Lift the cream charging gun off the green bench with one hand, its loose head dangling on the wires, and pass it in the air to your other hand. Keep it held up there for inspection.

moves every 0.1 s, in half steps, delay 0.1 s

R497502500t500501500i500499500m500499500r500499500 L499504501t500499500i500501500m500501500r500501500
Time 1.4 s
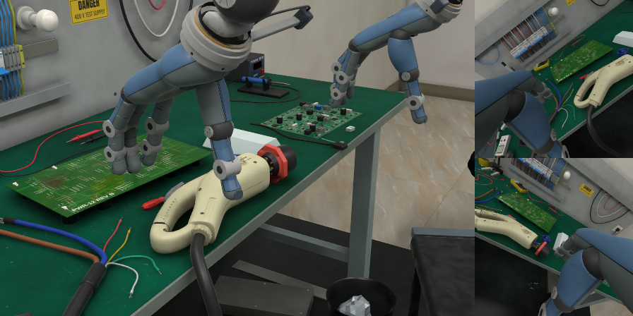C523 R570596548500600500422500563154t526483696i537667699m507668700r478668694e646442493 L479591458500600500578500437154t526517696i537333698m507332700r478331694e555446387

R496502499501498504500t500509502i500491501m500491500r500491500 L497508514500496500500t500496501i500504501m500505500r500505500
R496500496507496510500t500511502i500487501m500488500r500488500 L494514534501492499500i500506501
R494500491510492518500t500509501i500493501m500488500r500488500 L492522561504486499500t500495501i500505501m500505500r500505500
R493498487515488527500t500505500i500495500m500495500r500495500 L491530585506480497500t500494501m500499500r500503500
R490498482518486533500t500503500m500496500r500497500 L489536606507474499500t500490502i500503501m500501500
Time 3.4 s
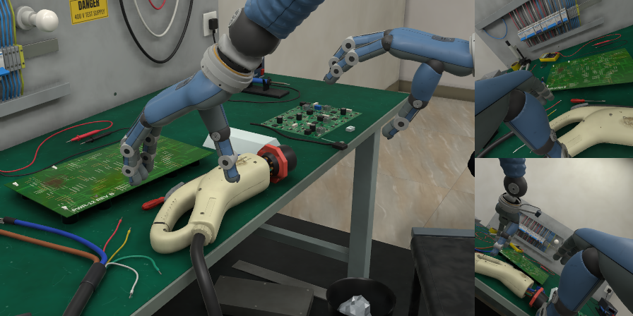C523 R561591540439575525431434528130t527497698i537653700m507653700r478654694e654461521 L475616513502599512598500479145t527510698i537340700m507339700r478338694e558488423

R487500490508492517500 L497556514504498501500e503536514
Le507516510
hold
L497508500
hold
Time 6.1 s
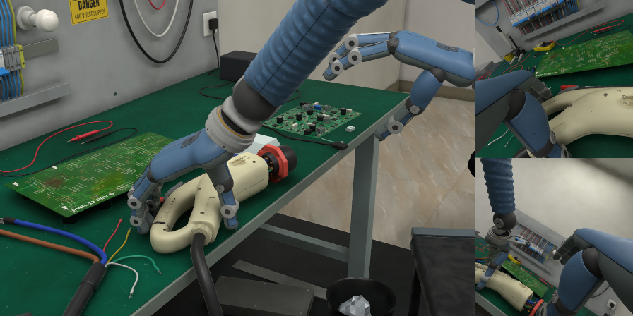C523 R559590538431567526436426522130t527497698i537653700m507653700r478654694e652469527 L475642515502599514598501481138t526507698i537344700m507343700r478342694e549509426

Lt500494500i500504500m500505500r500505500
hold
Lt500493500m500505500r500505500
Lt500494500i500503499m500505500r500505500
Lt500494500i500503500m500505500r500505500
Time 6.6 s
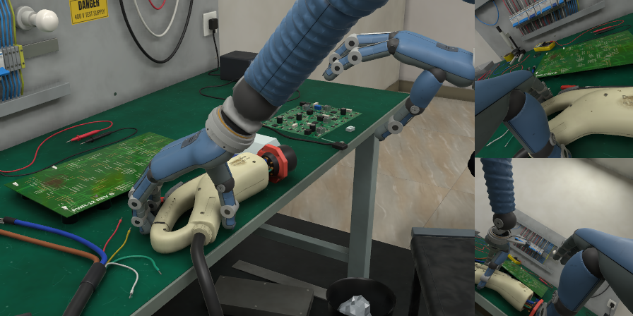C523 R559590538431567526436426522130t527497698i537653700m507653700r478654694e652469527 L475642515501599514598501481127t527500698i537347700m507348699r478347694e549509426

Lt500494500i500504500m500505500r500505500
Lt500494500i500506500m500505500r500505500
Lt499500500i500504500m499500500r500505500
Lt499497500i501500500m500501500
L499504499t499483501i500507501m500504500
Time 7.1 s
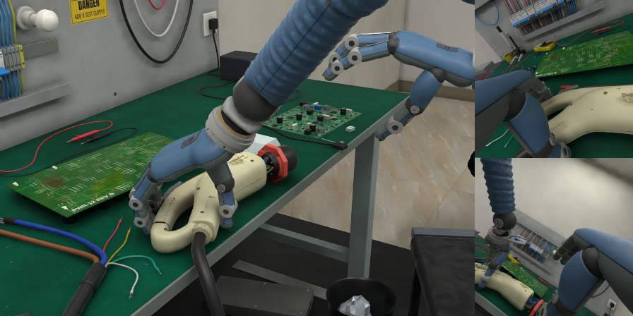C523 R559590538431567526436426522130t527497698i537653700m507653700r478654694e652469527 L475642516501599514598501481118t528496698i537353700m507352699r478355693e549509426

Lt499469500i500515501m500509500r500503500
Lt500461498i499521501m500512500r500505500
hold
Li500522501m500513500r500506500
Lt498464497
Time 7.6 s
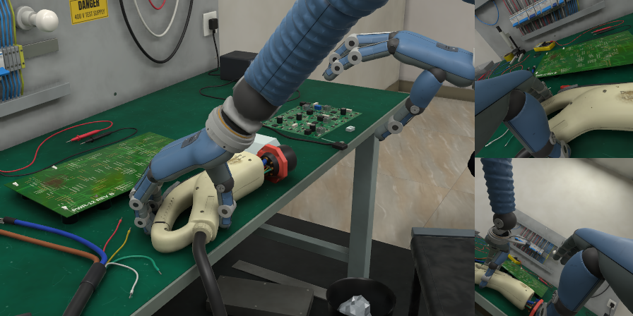C523 R559590538431567526436426522130t527497698i537653700m507653700r478654694e652469527 L475642516502599514598501481114t529492698i536352700m507352700r478355693e549509426

Lm501513499
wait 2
R496502499 L499502499
R493502496504498507500 L499490496503500500500e506476497
R490500490507494513500 L501474493504500501500e507458493
R485500484513490521500 L503450492508500503500e510434487
R479496481517486528500 L504426490513500504500e509414480
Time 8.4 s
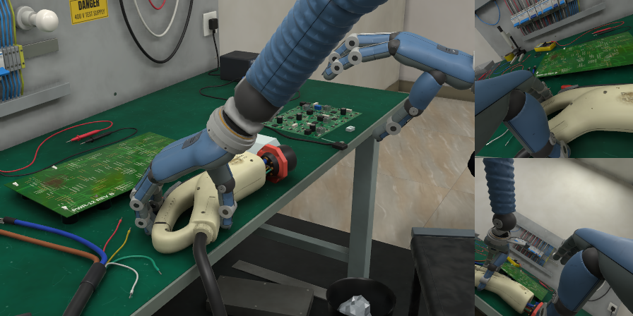C523 R558590537428564526439423519130t527497698i537653700m507653700r478654694e652471528 L475641515501599515598502481114t528493698i537353700m507352700r478355693e550507426

R472494474519484534500 L504398490516498504500t501462497i500520500m500511499e510394470
R468492470521484538500 L507370485514498503500e512376461
R458490463521484541500e467600535 L509352480517498503500e505372451
R449488457521482541500e487606538 L509342477517498503500e487366432
R435480446521482538500e511608545 L510344476518500502500e456370409
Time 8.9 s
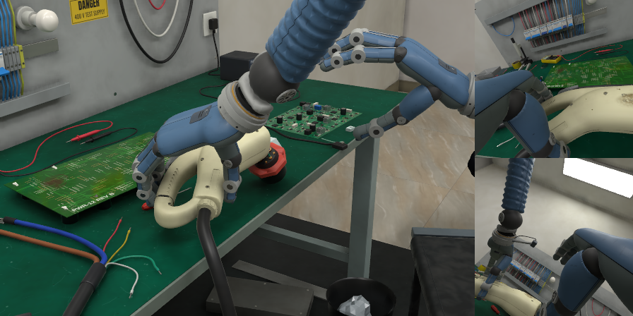C523 R552586532412540525459409502131t527497698i537653700m507653700r478654694e646487534 L478622512495596527598510484114t527493698i536354700m507353699r478356693e558490424

R420472438521484536500e519604545 L510348479517500500500e426382388
R406468438518486533500e498586524 L509358480517500497500e409400379
R397468444515488527500 L506368480516500496500e423416390
R397476458511490520500 L504384482513502496500e451432413
R404484471507492513500 L502396484511502494500e477440433
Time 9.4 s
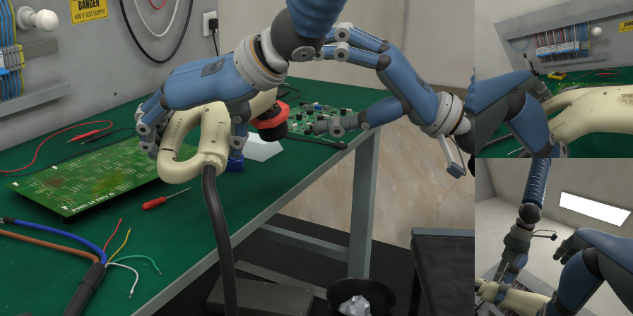C523 R534579520403516520481403486131t527497698i537653700m507653700r478654694e645506540 L481597509488592538598518487114t526494698i536354700m507353699r478356693e550469408

R421494485504494507500 L502412487510502493500e491450448
R438500494 L499424490507502493500e498456458
R458502497 L496444493e497470469
R476502498500500500500 Le497482480
hold
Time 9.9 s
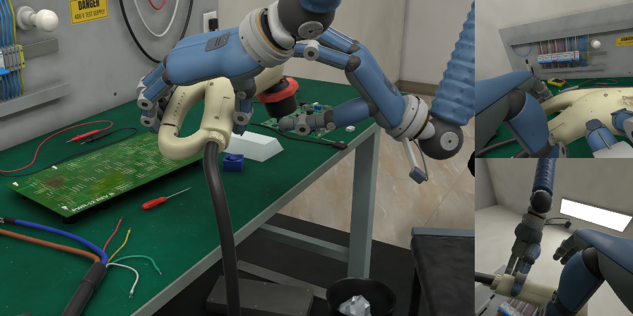C523 R521577517402510517487402482131t527497698i537653700m507653700r478654694e636511536 L483586508488589544597519487114t524494698i536355700m507353699r478356693e548461399

hold
hold
hold
hold
R497504500
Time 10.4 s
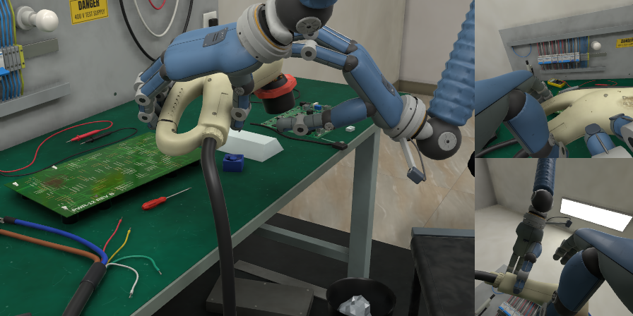C523 R520577517402510517487402483131t527497698i537653700m507653700r478654694e636511536 L482585508488589544597519488114t523494698i536355700m507353699r478356693e548460398

R497506500
hold
R497506500
hold
hold
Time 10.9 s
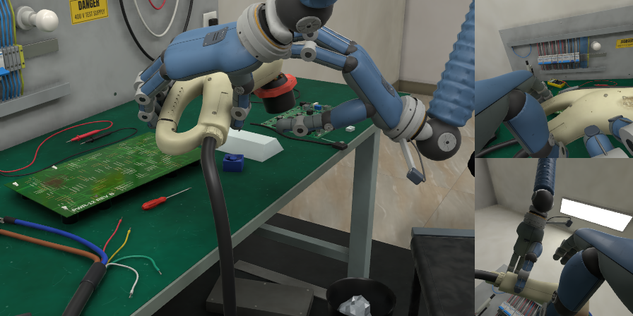C523 R520578517402510517487402483131t527497698i537653700m507653700r478654694e635512536 L482584508488589544597519488114t523494698i536355700m507353699r478356693e548460398

hold
hold
hold
hold
hold
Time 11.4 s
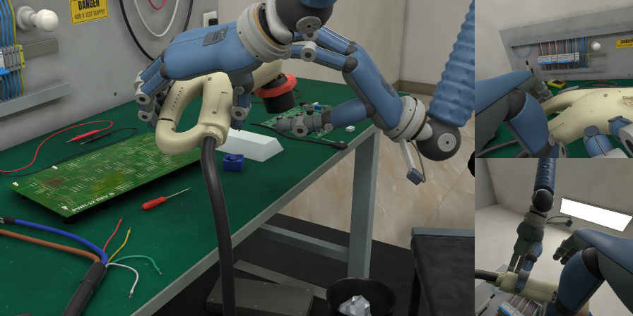C523 R520578517402510517487402483131t527497698i537653700m507653700r478654694e635512536 L482584508488589544597519488114t523494698i536355700m507353699r478356693e548460398

hold
hold
hold
hold
R477504503t500506500i500495500m500495500r500495500
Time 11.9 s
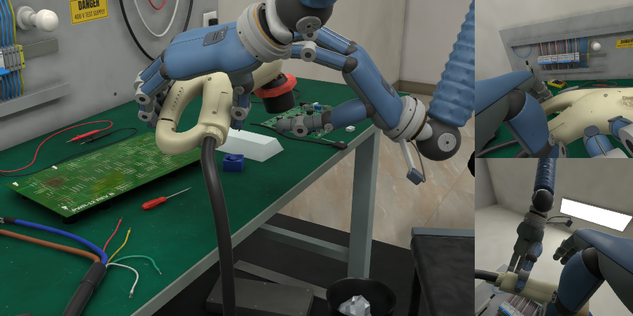C523 R520578517402510517487402483131t527497698i537653700m507653700r478654694e635512536 L482584508488589544597519488114t523494698i536355700m507353699r478356693e548460398

R456504507
R429506511t500506500i500495500m500495500r500495500
R414508512501498499500t500506500i500495500m500495500r500495500
R405508512t500506500i500495500m500495500r500495500
R404508510t500506500i500495500m500495500r500495500
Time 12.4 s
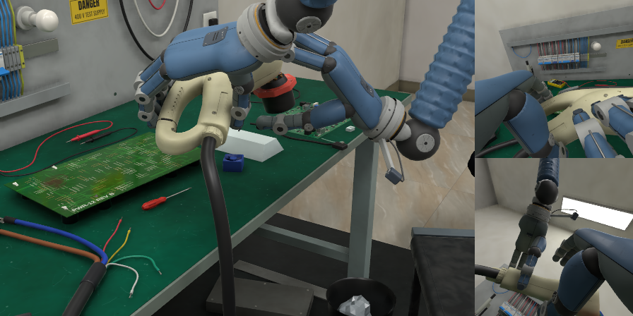C523 R509578519402510516487402482115t527505698i537646700m507646700r478647694e631514533 L482584508488589544597519488114t523494698i536355700m507353699r478356693e548460398

R411506509t500505500i500495500m500495500r500495500
R421504505t500505500i500495500m500495500r500495500
R435506505t500505500i500495500m500495500r500495500
R448504504t500505500i500495500m500495500r500495500
R466504503t499505500i500495500m500495500r500495500
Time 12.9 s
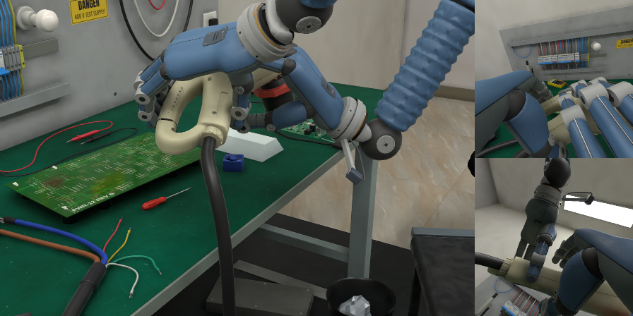C523 R493579520402510516487403482100t527513698i537638700m507639700r478639694e623519528 L482584508488589544597519488114t523494698i536355700m507353699r478356693e548460398

Rt499505500i500495500m500495500r500495500
Rt500504500i500495500m500495500r500495500
Rt500504500i500495500m500495500r500495500
Rt500504500i500495500m500495500r500495500
Rt500504500i500495500m500495500r500495500
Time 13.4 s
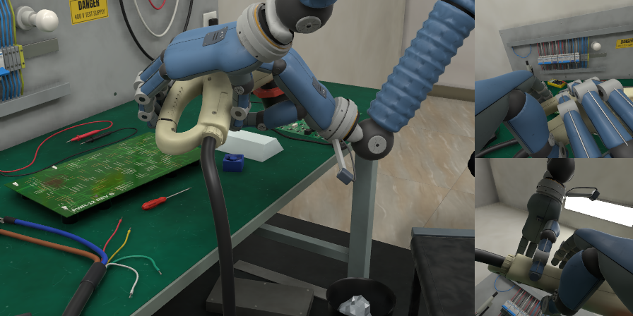C523 R490579520402510516487403482085t526519698i537630700m507631700r478631694e621520527 L482584508488589544597519488114t523494698i536355700m507353699r478356693e548460398

Rt500504500i500495500m500495500r500495500
Rt500504500i500495500m500495500r500495500
Rt500504500i500495500m500495500r500495500
Rt500504500i500495500m500495500r500495500
Rt500504500i500495500m500495500r500495500
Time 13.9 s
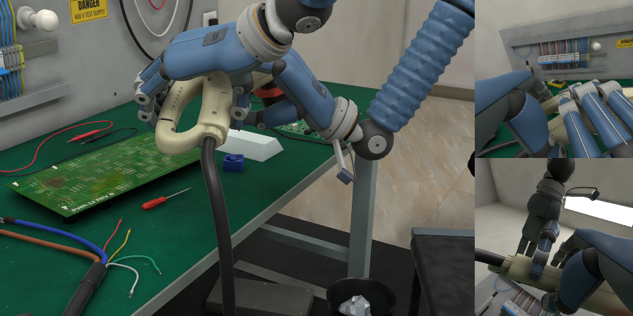C523 R490579521402511516487403482072t526525698i537622700m507623700r478624694e621520527 L482584508488589544597519488114t523494698i536355700m507353699r478356693e548460398

Rt500504500i500495500m500495500r500495500
Rt500499500i500495500m500495500r499500500
Ri500495500m500495500r500501500
Ri500495500m500495500
Ri500495500m500495500
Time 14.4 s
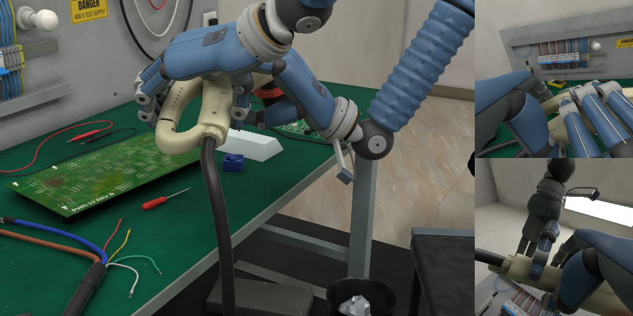C523 R490579521402511516487403482064t526526698i537615700m507615700r478622694e621520527 L482584508488589544597519488114t523494698i536355700m507353699r478356693e548460398

Ri500495500m499500500
Ri500495500
Ri500495500
Ri500495500
Ri500495500
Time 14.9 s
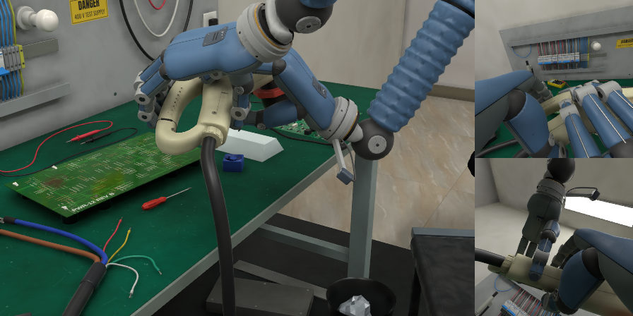C523 R490579521402510516487403482060t526525698i536607700m507615700r478622694e621520527 L482584508488589544597519488114t523494698i536355700m507353699r478356693e548460398

Rt500508499i500497499m501497499r500499500
Rt501522497i500490497m501494498r500497499
Rt502534494i500484495m501490497r500495499
Rt503536493i500481494m500490497r500495499
Rt503536493i500479494m500488497
L497506497t504467499i500516501m500509500
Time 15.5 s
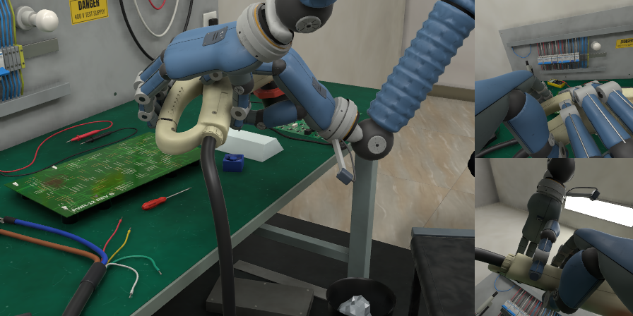C523 R490579521402510516487403482054t527530698i537606699m507614699r478621693e621520527 L482584508488589544597519488114t523494698i536355700m507353699r478355693e548460398

Lt502486501i500506501m500504500r500502500
L497504497t500501500i500499500m500499500r500499500
Lt500501500i500497500m500497500r500498500
Lt501501500i500496500m500496500r500496500
Rt504540492i499484495m500492498r500496500 Lt501500500i500495500m500495500r500495500
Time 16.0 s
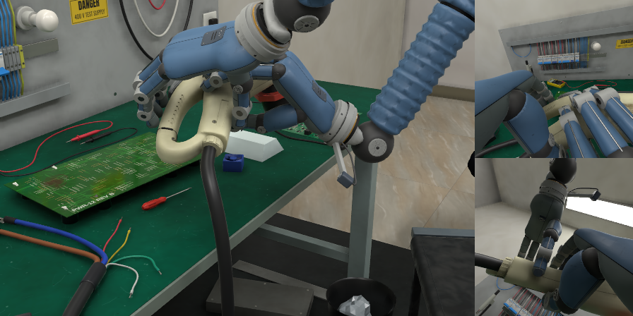C523 R490582520402511516486403481054t524525698i538601699m508610699r479619693e621521526 L481584509489589545597519488122t522501697i536354700m507352699r478354693e547460398

Lt503507500i500490500m500490500r500489500
Lt504511500i500485499m500483500r501487500
R496482501 Lt505516499i500486499r500482500
Lt502512498
Lt500505499i501496499r500493500
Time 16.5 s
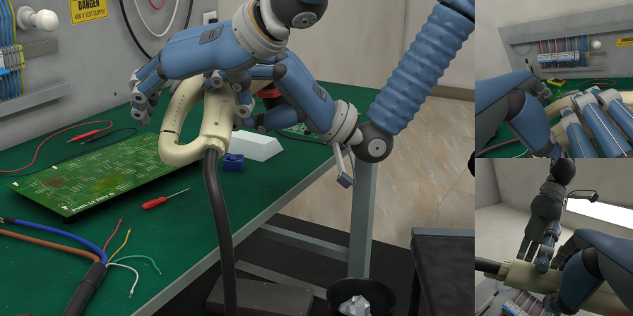C523 R490581520402510516487403479055t522523698i537599699m508609699r479619693e621522526 L481584508491589544598517487154t527515697i536335699m506334699r478335694e547460397

hold
Lm501499500
Li500499500
hold
hold
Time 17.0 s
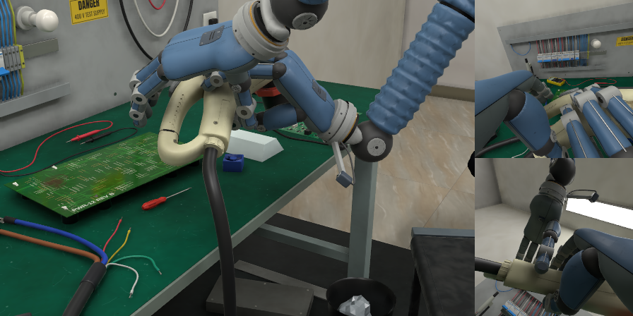C523 R490580520402510516487403479055t522523698i537599699m508609699r479619693e621521526 L482584508491589544598516487154t526518696i537332698m507332699r478331694e547460397

hold
hold
hold
L497502500
L496500499
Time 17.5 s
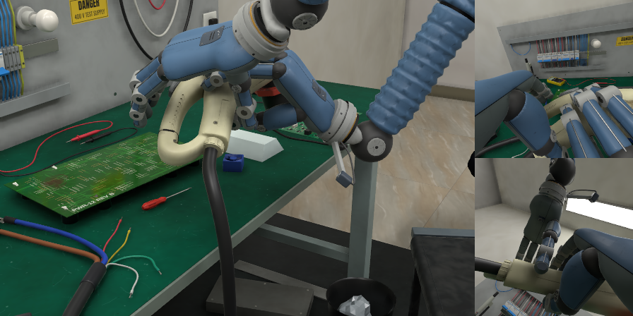C523 R490580520402510516487403479055t522523698i537599699m508609699r479619693e621521526 L482584508491590544598516487154t526518696i537333698m507332699r478331694e547460397

L493500499
L493498499
L492498500
L493496499
L494488494
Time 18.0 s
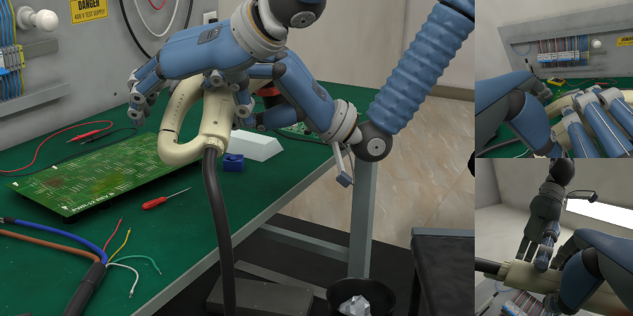C523 R489580520402510516487403479055t522523698i537599699m508609699r479619693e621521526 L481584508491590544598516487154t526518696i537333698m507332699r478331694e547460397

L499476487
L502454476e521458473
L505432465
R499486501 L496418442
R499478501496502499500 L485416419
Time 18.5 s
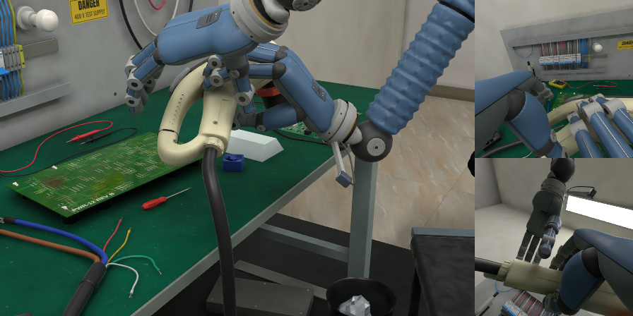C523 R489580520402510516487403479055t522523698i537599699m508609699r479619693e621521526 L481575504491589544598517487154t526518696i537333698m507332699r478331694e549455393

R499470501499502499500 L470428401
R497466500500502497500 L460440394
R497466500500500497500 L459456398
R499460501 L460466408
R500460503499500499500 L465476425e498472435
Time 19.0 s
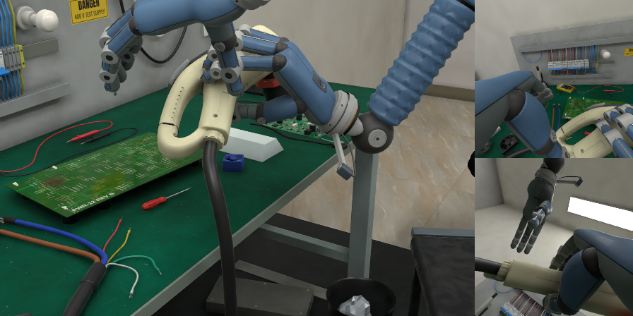C523 R490576520402510516486404476055t522523698i537599699m508609699r479619693e621517526 L475561484490589544598517487154t526518696i537333698m507332699r478331694e550442375

R500464503 L474482442
L482488462
R497484503
hold
hold
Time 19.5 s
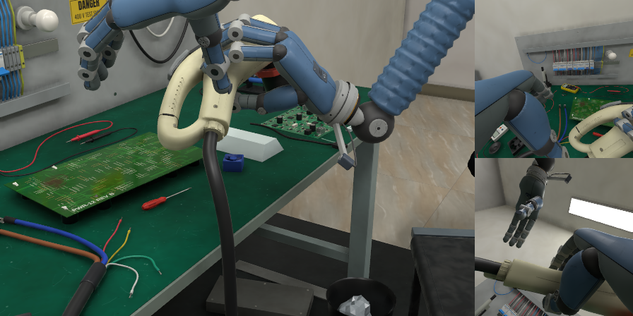C523 R490572520402510516486404475055t522523698i537599699m508609699r479619693e622513526 L471557475491589544598516487154t526518696i537333698m507332699r478331694e549438364

hold
hold
R500492500496502499500
hold
hold
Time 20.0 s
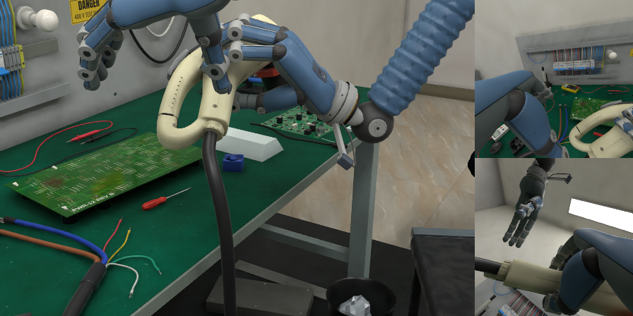C523 R489572520402510516486404474055t523523698i537599699m508609699r479619693e622513526 L471558475491590544598516487154t526518696i537333698m507332699r478331694e549438365

L500502503
hold
hold
hold
hold
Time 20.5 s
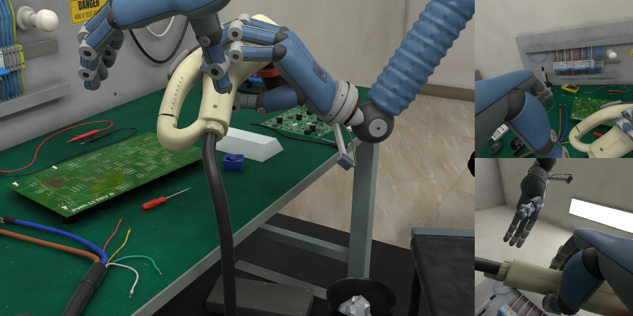C523 R490572520402510516486404474055t523523698i537599699m508609699r479619693e622513526 L471557475491590544598516487154t526518696i537333698m507332699r478331694e550438365

hold
hold
hold
hold
hold
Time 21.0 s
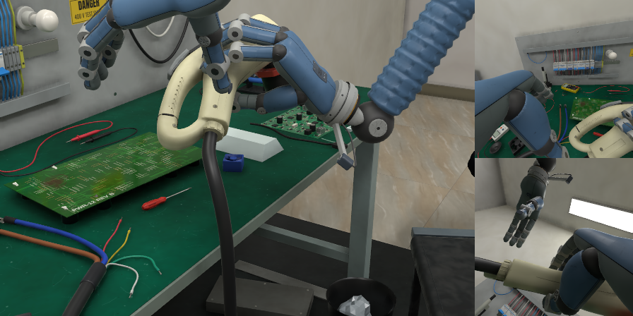C523 R490572520402510516486404474055t523523698i537599699m508609699r479619693e622513526 L471557475491590544598516487154t526518696i537333698m507332699r478331694e550438365

hold
hold
hold
hold
hold
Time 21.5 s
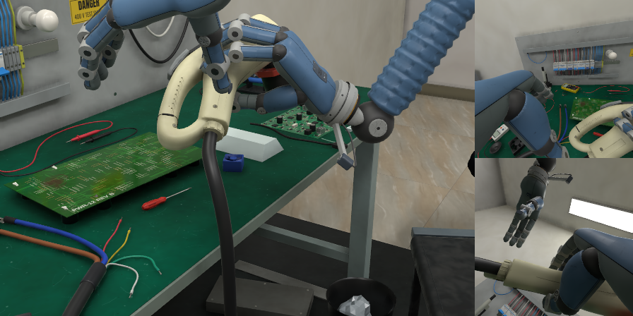C523 R490572520402510516486404474055t523523698i537599699m508609699r479619693e622513526 L471557475491590544598516487154t526518696i537333698m507332699r478331694e550438365

done
